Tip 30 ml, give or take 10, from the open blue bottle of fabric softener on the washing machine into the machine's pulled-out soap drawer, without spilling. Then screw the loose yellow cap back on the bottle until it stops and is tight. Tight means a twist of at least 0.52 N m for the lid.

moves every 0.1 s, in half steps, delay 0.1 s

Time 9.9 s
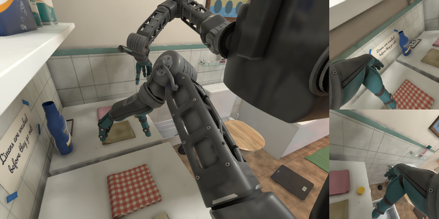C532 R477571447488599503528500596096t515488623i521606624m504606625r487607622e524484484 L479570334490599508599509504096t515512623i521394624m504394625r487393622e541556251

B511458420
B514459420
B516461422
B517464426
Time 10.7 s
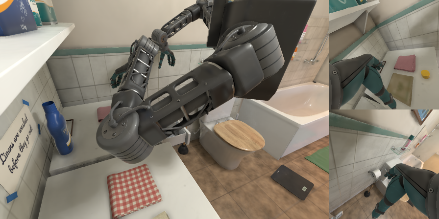C532 R509571517491599508566500575096t515488623i521606624m504606625r487607622e568484531 L463570414495599511592509462096t515512623i521394624m504394625r487393622e485556312

B510488470
B505493483
hold
hold
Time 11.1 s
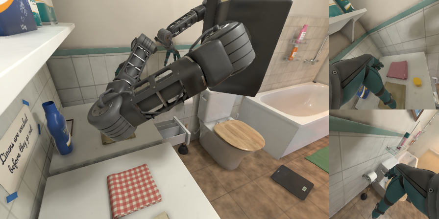C532 R517571529492599509572500569096t515488623i521606624m504606625r487607622e577484537 L462570430496599512588509454096t515512623i521394624m504394625r487393622e475556327

L500500497
hold
hold
hold
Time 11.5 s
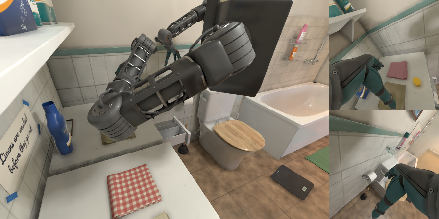C532 R518571529492599509572500569096t515488623i521606624m504606625r487607622e577484537 L463570430496599512588509454096t515512623i521394624m504394625r487393622e475556327

R494516497479500508500t500503501i500497501m500496500r500497500 L489520495508506497500t500497501i500503501m500504500r500504500
R490532496457500517500t500512501i500488501m500488500r500488500 L478542488518510495500t500492501i500508501m500501500r500506500
R488542492446500523500m500488500r500488500 L474554481521512495500t500491502i500505501m500503500r500506500
R487542490446500523500t500512500i500488500m500488500r500489500 L474550481523512496500t500495500i500503500m500505500r500504500
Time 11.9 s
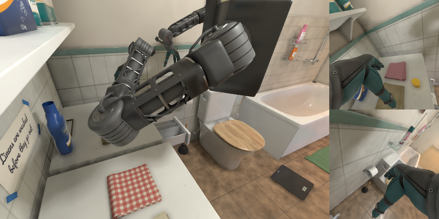C532 R516575528484598489572519567088t515495625i521597626m504599625r488599622e588496540 L460575429499598520586511450093t515507624i521400626m504396625r487398622e480559317

R483536489454500520500t500503500i500499500m500499500e567646514 L475542482521510495500t500496500i500504500r500505500
R484532488464500518500t500515501i500492501m500495500r500495500e552658500 L481534482518506495500m500505500r500505500
R490530490468502517500t500506500i500498500m500498500e539630487 L484528482517504497500m500505500
R488532492464506518500t501517500i500491500m500494500e532598481 L484532479520506497500t500490501i500504501m500503500
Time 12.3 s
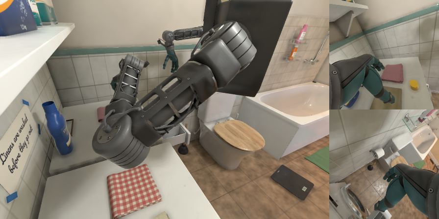C532 R513581525472588462568546557073t515504625i521591626m504593625r488591622e598519542 L456583426503595532583515446084t515502625i521405626m504401625r488403622e485560308

R483540489455508521500t500495499i500501499m500499500 L479538475524508495500t500478500i500511501m500506500
R477548484450512527500 L476542467528506493500t500496500i500502500m500501500
R474550478449516528500 L478540462531504493500t500509499i500496499
R470550474450520530500 L479536461531504493500i500493499m500499500
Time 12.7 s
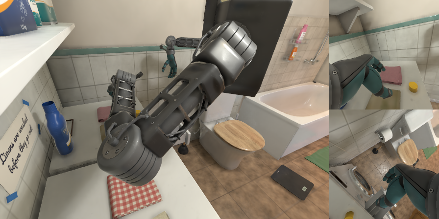C532 R509588522457567440561571535064t515509625i521587625m504589625r488589622e605539537 L452590421508588546581521445062t515487625i521412626m504407625r488405622e492559298

R467550471453524530500 L479532461529504492500
R462550467454530528500 L478530460529500492500
R461550463456534527500 L480528457529498492500
R456548459460540525500 L482526455529498492500
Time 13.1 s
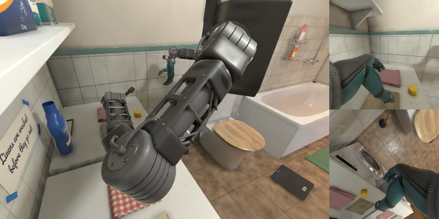C532 R501598516435532431547588497069t515505624i521589625m504589625r488589622e609558526 L448596414513576564581528449080t515501624i521406626m504405625r488405622e498555289

R452546455464544521500 L479520453529496492500
R446542449468548517500 L474518448529492492500e480448489
R445538448471552511500 L477518448529492492500
R446534444476556505500e507556416 L484520450529492489500
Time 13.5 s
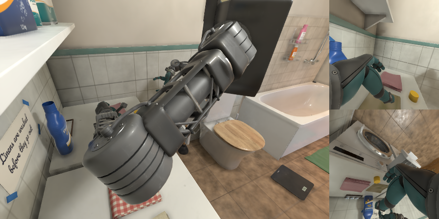C532 R490606507413503450525589462069t515505624i521589625m504589625r488589622e611574511 L443600405515560579584534459081t515501624i521406626m504405625r488405622e495544285

R443530441479558499500e503548421 L480516448527490489500
R440524438483560492500e492550415 L479516447527488489500
R440518438485560486500e476550412 L477516448524486489500
R443510438488556481500e462548409 L476514450522484488500
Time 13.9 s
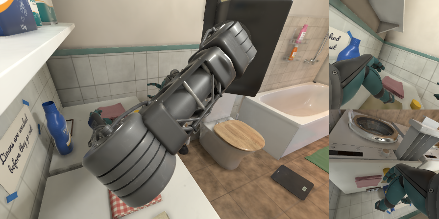C532 R478613497401498489505581442069t515505624i521589625m504589625r488589622e611585494 L439603394513541590589535472081t515501624i521406626m504405625r488405622e496544283

R446506441491550475500 L472510451521482489500
R452502452492542473500e436540407 L473510458517484491500
R468502467495530479500e449524444 L482508469511488494500
R481502482497518483500e464512477 L490506482507492496500
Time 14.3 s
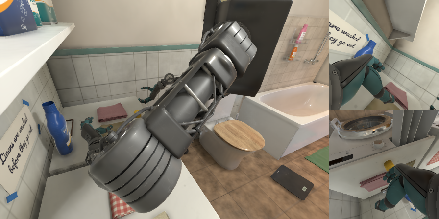C532 R467616486404514525495576436069t515505624i521589625m504589625r488589622e600595474 L433605384504527596594531487081t515501624i521406626m504405625r488405622e498546283

R490502488497512486500e470506491 L491506489504492496500
R487500485497510486500e470506494 L490504488504494496500
R484500482497510486500e468504508 L490504485506494497500
R481496479497510486500e466490580 L490504485506494497500
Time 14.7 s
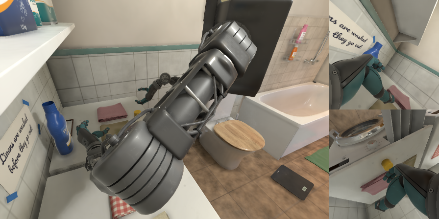C532 R464617483409525535496576435069t515505624i521589625m504589625r488589622e594596471 L431606381500523597596528494081t515501624i521406626m504405625r488405622e498546283

R487502479497512480500e453470643 L487504482505492494500
R484508476495516465500e416472616 L475508474508484491500
R475508465489518451500e381486545 L465514461508478488500
R472502454486514442500e365482518 L458516452507474487500
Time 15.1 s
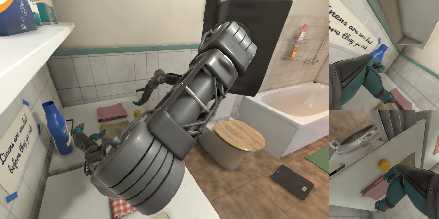C532 R460618478421543543503573432069t515505624i521589625m504589625r488589622e576593491 L426607376492517598597523504081t515501624i521406626m504405625r488405622e499548283

R479500458483506440500e366464528 L455514455505474486500
R488500475480498440500e381454530 L455518466502474486500
R492502479478494441500e397460507 L454520470500474486500
R496504477474488443500e408460499 L451518470500472486500
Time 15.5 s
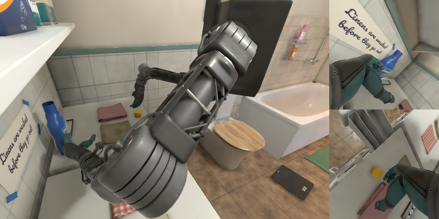C532 R457619471445573540525560424069t515505624i521589625m504589625r488589622e556587495 L417610368478515596597514520081t515501624i521406626m504405625r488405622e500549283

R499504477470484444500e419460493 L451520470497474486500
R504504487470482447500e426458491 L453520477495476487500
R505506489469482451500e432454494 L456518483495476487500
R507508490469484454500e435450499 L456518483493478487500
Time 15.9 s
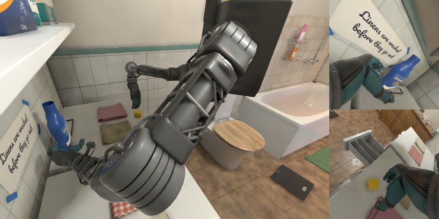C532 R458621466476595519551529419069t515505624i521589625m504589625r488589622e538578494 L407614362462520590593505538081t515501624i521406626m504405625r488405622e499551285

R505506494475488463500e445454497 L463518487494482489500
R503502497487492479500e470474497 L477510492497488494500
R501500499
R503502500499500499500
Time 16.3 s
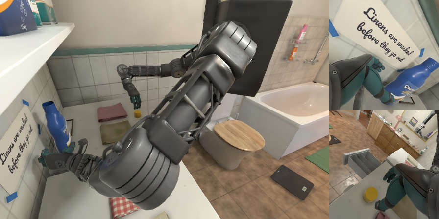C532 R460622464500600501562501422069t515505624i521589625m504589625r488589622e528570493 L399618359453525584587500549081t515501624i521406626m504405625r488405622e498553287

hold
hold
R510532512t500503500i500498500r500497500e510500515 L484498526
R518562522t500509500i500495500m500498500e518502519 L469498550
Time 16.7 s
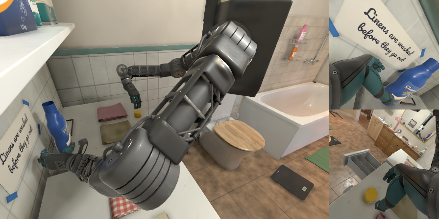C532 R460622464500600500562500422069t515505624i521589625m504589625r488589622e528570493 L399618359452526584587500550081t515501624i521406626m504405625r488405622e498553287

R518570525501500501500t500503500i500497500m500497500 L458500571
R507560513t500509500i500495500m500496500 L457502569499500499500
R504548501499500501500t500497500i500501500m500498500 L460504566
R503534500 L462504563
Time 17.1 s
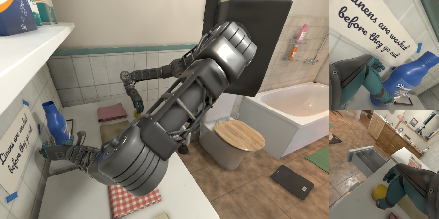C532 R463635468500600501562501422060t515511624i521585625m504587625r488586622e530571495 L391618371453526584587500549081t515501624i521406626m504405625r488405622e493558296

R503518503 L469508556
R499506501 L476506543
L483504530
L488502522
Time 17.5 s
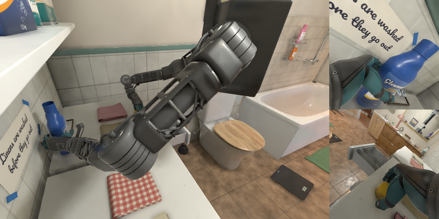C532 R463640468500600500562500422063t515508624i521586625m504586625r488586622e529571494 L384619383453526584587500549081t515501624i521406626m504405625r488405622e488563306

L493502513
hold
hold
L500500497
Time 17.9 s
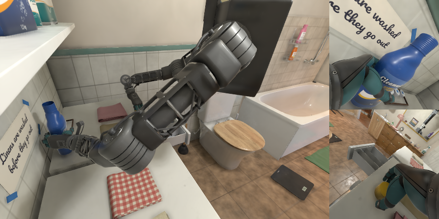C532 R463640468500600500562500422063t515508624i521586625m504586625r488586622e529571494 L383619386453526584587500549081t515501624i521406626m504405625r488405622e487564309

hold
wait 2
L500500497
hold
hold
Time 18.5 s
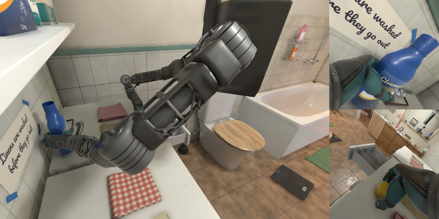C532 R463640468500600500562500422063t515508624i521586625m504586625r488586622e529571494 L383619385452526584587500549081t515501624i521406626m504405625r488405622e487564309

hold
Lt500495500i500504500m500505500r500505500
hold
L500500503t500495500i500504500m500505500r500505500
Lt500495500i500504500m500505500r500505500
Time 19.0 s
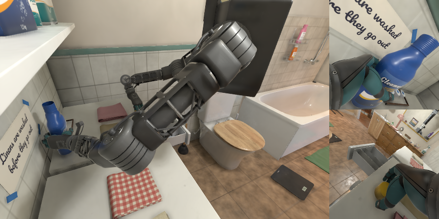C532 R463640468500600500562500422063t515508624i521586625m504586625r488586622e529571494 L383619385452526584587500549073t515497624i521409625m504410625r488409622e487564309

Lt500495500i500505500m500505500r500505500
L499500499t500495500m500505500r500505500
Lt500496500i500505500m500505500r500505500
Lt500496500i500505500m500505500r500505500
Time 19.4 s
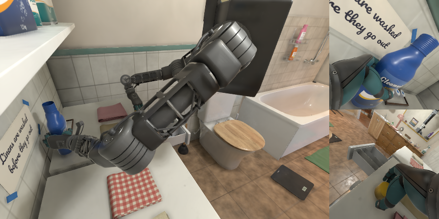C532 R463640468500600500562500422063t515508624i521586625m504586625r488586622e529571494 L383619385452526584587500549062t515492624i521414625m504415625r488415622e487564309

Lt500496500i500505500m500505500r500505500
Lt499500500i500505500m499500500r500499500
Lt500493500i500503500m500501500r500501500
Lt501480498i500509499m500505499r500502500
Lt502468494i500516498m501509498r500504500
Lt503467493i500518497m500510498r500505500
Lt503467492i499520497m500512498
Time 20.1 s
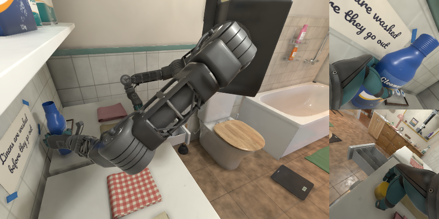C532 R463640468500600500562500422063t515508624i521586625m504586625r488586622e529571494 L383619385452526584587500549054t515487624i521418625m504418625r487417622e487564309

hold
Lt503467492m500512498r500506499
Li500520497
hold
Rt500506500i500494500m500495500r500495500
hold
Rm500495500r500495500
Rt500504500i500495500m500495500r500495500
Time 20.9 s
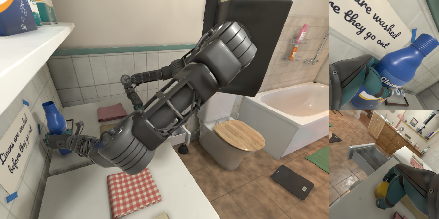C532 R463640468500600500562500422053t515513624i521581625m504582625r488582622e529571494 L383619385452526584587500549053t515487624i521419625m504419625r487418621e487564309

Rt500504500i500495500m500495500r500495500
Rt500504500i500495500m500495500r500495500
Rt500504500i500495500m500495500r500495500
Rt500499500i500495500m500499500r500495500
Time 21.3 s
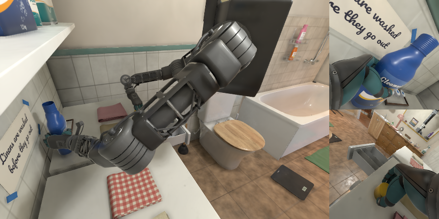C532 R463640468500600500562500422046t515516624i521576625m504577625r488577622e529571494 L383619385452526584587500549053t515487624i521419625m504419625r487418621e487564309

Rr500495500
Rt500503500i500499500m500499500r500496500
Rt500509499m500497499r500497500
hold
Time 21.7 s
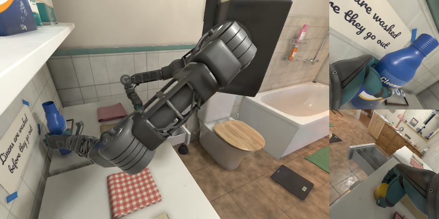C532 R463640468500600500562500422044t515515624i521573625m504576626r488571622e529571494 L383619385452526584587500549053t515487624i521419625m504419625r487418621e487564309

Ri500498499r500498500
Ri500496499m500496499
Rt500505500
Rt500506500
